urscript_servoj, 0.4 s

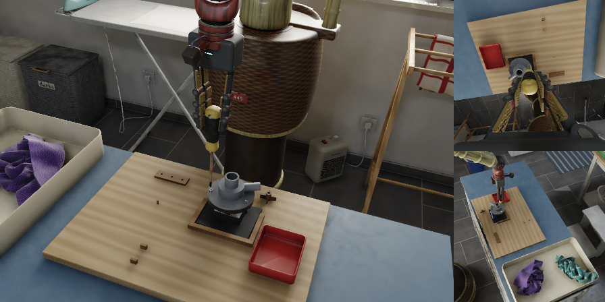R joints -12 17 33 81 0 49 -167, 623 126 297, 0 -1 -100, -2 -100 1, 31. Torso joints 414. Camera 1292 459 759, -74 -33 -59, -44 90 4
servoj([-0.2100, 0.2881, 0.5688, 1.4214, -0.0048, 0.8639, -2.9107])
rq_move(195)
set_torso([0.414])

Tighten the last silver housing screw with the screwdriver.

servoj([-0.2134, 0.3130, 0.5752, 1.4114, 0.0006, 0.8454, -2.4783])
rq_move(255)
